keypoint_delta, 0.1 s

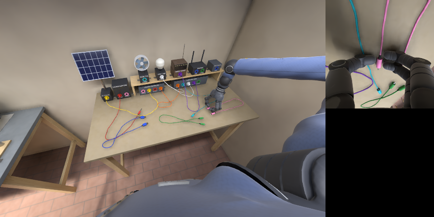R 394 701 605, -14 98 -13, 41 -6 -91, 17, tips 0 -21 158, 15 18 159, -15 19 160. Base. Head -15 49. Camera 1555, 0 76 65, 100 0 0

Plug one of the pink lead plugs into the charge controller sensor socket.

R500501501502499495499499503t500504500i500497501m500496500 B500500500
